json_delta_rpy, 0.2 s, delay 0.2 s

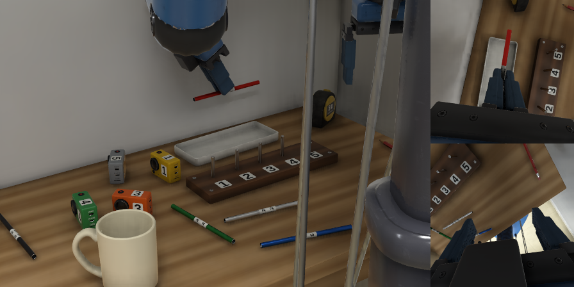R 456 -73 200, 0 0 -100, 0 -100 0, 94. L 625 175 132, 27 -43 -86, -85 -53 0, 7. Base. Camera -642 238 583, 91 -3 -41, -5 -100 -2

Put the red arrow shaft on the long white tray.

{"left": {"position": {"x": 0.2, "y": 0.9, "z": -31.5}, "grip": 0.00}}
